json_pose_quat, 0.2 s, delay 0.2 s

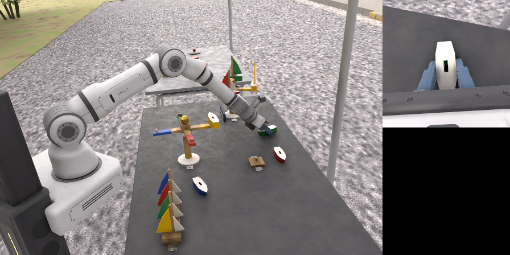R 777 -389 21, 57 -37 -73, -54 -84 0, 31. Base. Camera -477 -873 737, 72 52 -46, 55 -83 -9
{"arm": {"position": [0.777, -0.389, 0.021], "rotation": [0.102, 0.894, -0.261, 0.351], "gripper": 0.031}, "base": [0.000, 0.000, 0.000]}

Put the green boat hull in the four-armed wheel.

{"arm": {"position": [0.763, -0.373, 0.071], "rotation": [0.103, 0.893, -0.263, 0.351], "gripper": 0.000}}
